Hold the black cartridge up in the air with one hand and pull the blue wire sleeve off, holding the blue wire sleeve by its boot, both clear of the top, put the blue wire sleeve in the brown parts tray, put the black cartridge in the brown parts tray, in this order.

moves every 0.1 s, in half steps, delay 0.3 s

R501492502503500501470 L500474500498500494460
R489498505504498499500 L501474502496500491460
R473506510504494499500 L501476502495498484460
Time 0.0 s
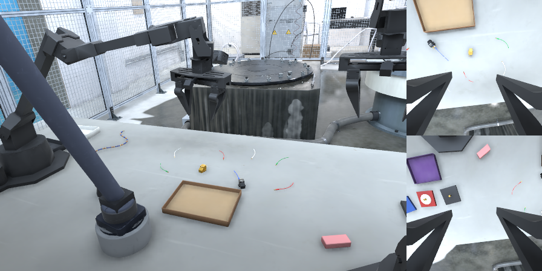C524 R575550367500600499416500554066 L494561414498600500416499554066

R442520521504484499500 L501472504489496476462
R409534533503476501500 L500456507483494463500
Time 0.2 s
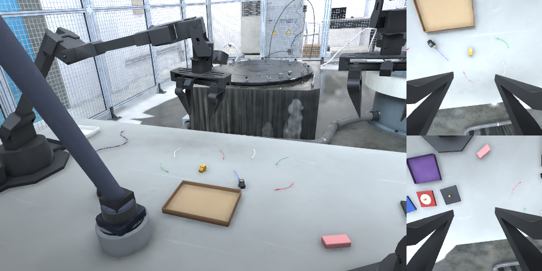C524 R575550367500600499416500554057 L494561414498600500416499555057

R384550542503470501500 L499446510479492454500
R371560548503466501500 L500444512476492449500
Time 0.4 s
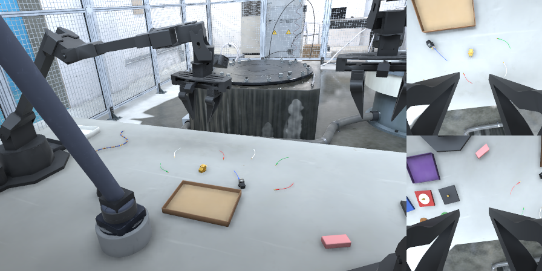C524 R573550368500600500415500553039 L494564414499600499416500554039

R367564549504464502500 L499446513475490447500
R365566545502464503500 L499448513475490447500
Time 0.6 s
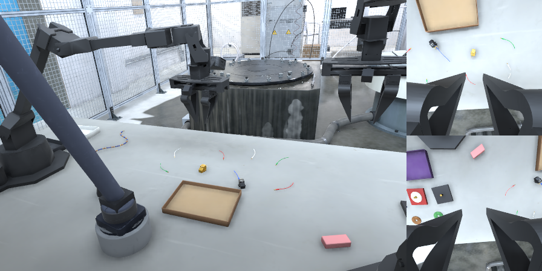C524 R567553371500600501412499548036 L494565414506600495415508553021

R365566545501464502500 L499450513475490447500
R365564545503464501500 L500450514473490448500
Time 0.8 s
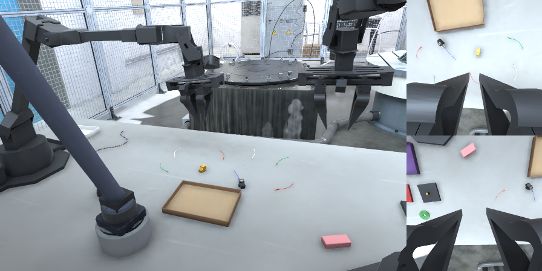C524 R557558375500600502408499540036 L494564415517598489416520550015

R364560551504464502500 L500452514473490448500
R362560552507466503500 L498452516474490450500
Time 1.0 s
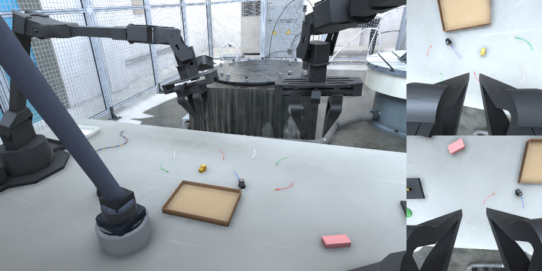C524 R547563378499600502405498530036 L494563415529594483418533546015

R374574549507466503500 L497452514476488449500
R393592541507466503500 L497450514476488449500
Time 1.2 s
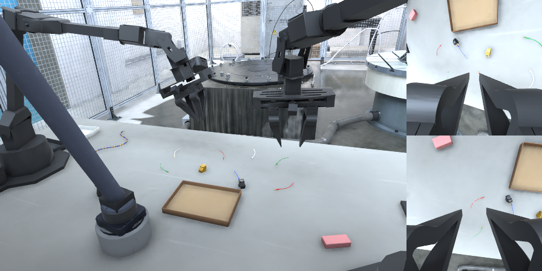C524 R537569381499600502402498521036 L494563416540589478422546542015

R425592532505470504500 L498450516474488450500
R457576521505478504500 L499452517475488452500
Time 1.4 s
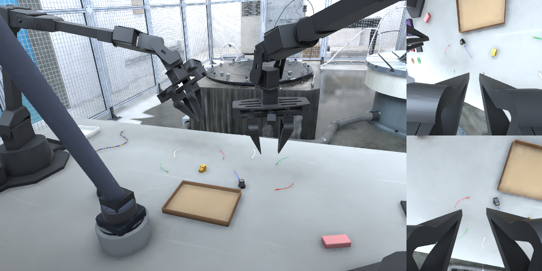C524 R526574384498600502401498512036 L494563417550582473427557537015

R478548514504486502500 L500454519477486458500
R490526507 L499456517483486466500
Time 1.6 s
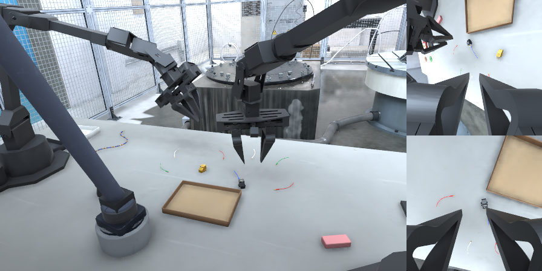C524 R519582387498600503400498503036 L494562417560574469433567532015

hold
L498458508492492484500
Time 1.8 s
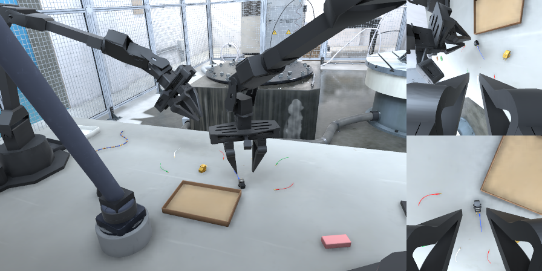C524 R516588388496600504400497497036 L494561418568565466441576527015

L499460506
hold
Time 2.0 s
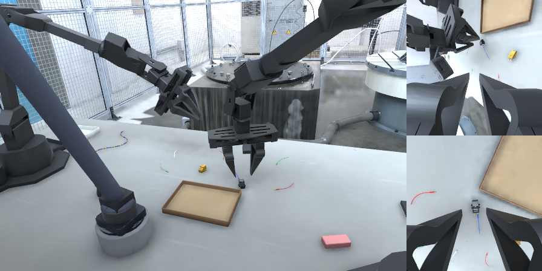C524 R515590389496600504400496495036 L494561419573558465446581522015

hold
R497506499
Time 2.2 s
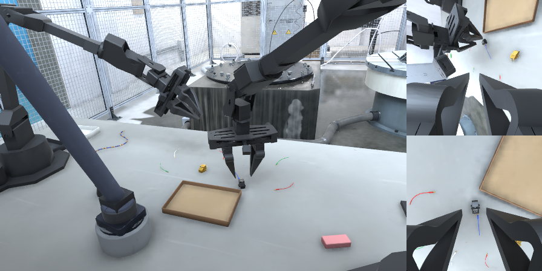C524 R515590389496600504400497495036 L494561420575556465447582519015

R496512501503496501500
R497522502
